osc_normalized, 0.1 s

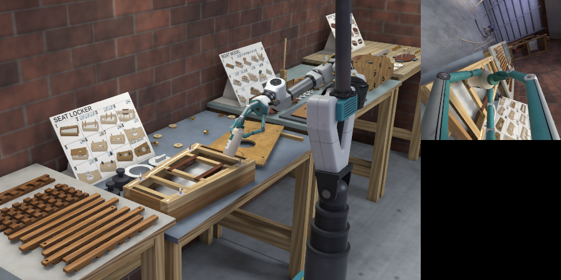R 378 62 223, 1 94 -34, 79 20 58, 40, tips 0 -30 199, 15 9 197, -28 14 199. Base. Camera -669 1716 971, 54 -76 -37, -81 -58 1

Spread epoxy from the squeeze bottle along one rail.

[0.000, 0.000, 0.000, 0.000, 0.000, 0.000, 0.72, 0.000, 0.000, 0.000, 0.000, 0.000, 0.000, 0.000, 0.000, 0.000, 0.000, 0.000, 0.000]
